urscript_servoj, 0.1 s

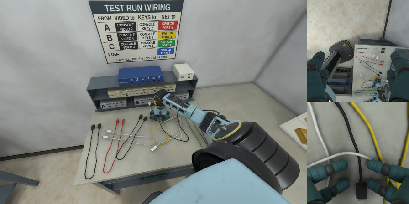R joints 20 43 -22 81 47 -89 -42, 465 -380 -6, -2 1 -100, 62 79 0, 27, tips 19 -22 109, 19 21 108, -19 22 109, -19 -22 109. L joints 148 17 -146 41 -33 115 -17, 499 278 574, 0 0 -100, 91 -43 0, 112, tips 19 66 131, 19 -66 131, -19 -66 131, -19 66 131. Torso joints 765. Base. Head -38 45. Camera 117 -50 648, 56 -44 -71, -62 -79 0
servoj([0.3453, 0.7473, -0.3906, 1.4161, 0.8204, -1.5457, -0.7320]) # right
rq_move(193) # right
set_thumb([0.019, -0.022, 0.109]) # right
set_index([0.019, 0.021, 0.108]) # right
set_middle([-0.019, 0.022, 0.109]) # right
set_ring([-0.019, -0.022, 0.109]) # right
servoj([2.5825, 0.2960, -2.5439, 0.7093, -0.5841, 2.0023, -0.2950]) # left
rq_move(0) # left
set_thumb([0.019, 0.066, 0.131]) # left
set_index([0.019, -0.066, 0.131]) # left
set_middle([-0.019, -0.066, 0.131]) # left
set_ring([-0.019, 0.066, 0.131]) # left
set_torso([0.765])
set_base([0.000, 0.000, 0.0000])
set_head([-0.6642, 0.7846])

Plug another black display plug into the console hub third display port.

servoj([0.3638, 0.7381, -0.3955, 1.3850, 0.8230, -1.5469, -0.7475]) # right
rq_move(190) # right
set_index([0.019, 0.022, 0.109]) # right
set_middle([-0.019, 0.023, 0.110]) # right
set_ring([-0.019, -0.021, 0.108]) # right
servoj([2.5764, 0.2919, -2.5436, 0.6993, -0.5838, 2.0052, -0.2974]) # left
